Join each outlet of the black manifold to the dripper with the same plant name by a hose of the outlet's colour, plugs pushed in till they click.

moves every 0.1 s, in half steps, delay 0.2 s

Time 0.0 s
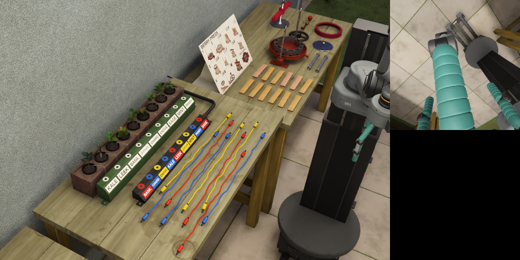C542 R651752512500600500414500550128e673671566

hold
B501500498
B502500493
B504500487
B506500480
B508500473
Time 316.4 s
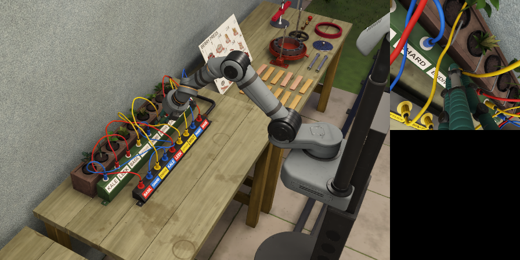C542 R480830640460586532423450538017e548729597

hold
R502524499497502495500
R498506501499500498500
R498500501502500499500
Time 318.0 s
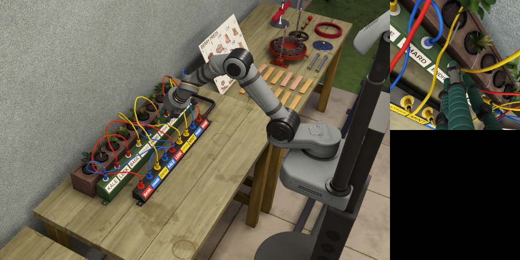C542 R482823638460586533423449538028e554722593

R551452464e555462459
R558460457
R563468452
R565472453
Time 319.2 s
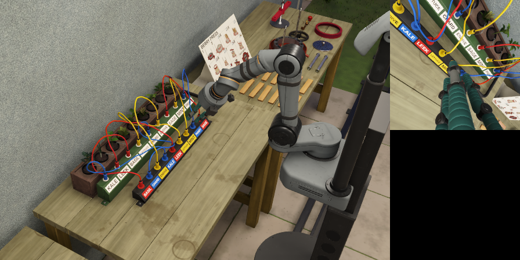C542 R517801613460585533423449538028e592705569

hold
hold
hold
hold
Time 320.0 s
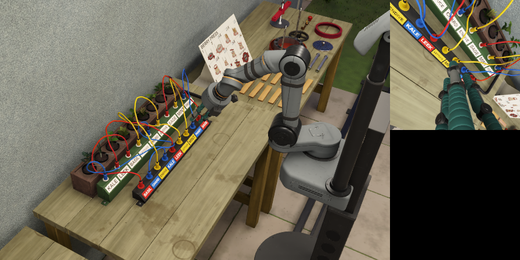C542 R518800611460586533423450538028e593705568

hold
hold
hold
hold
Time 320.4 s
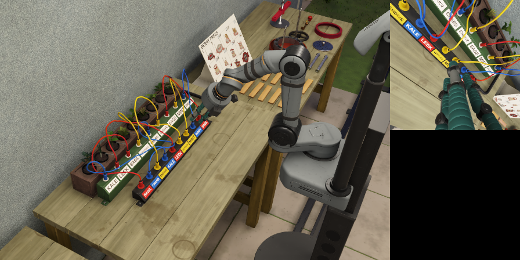C542 R518800612460586533423450538028e593705568

done
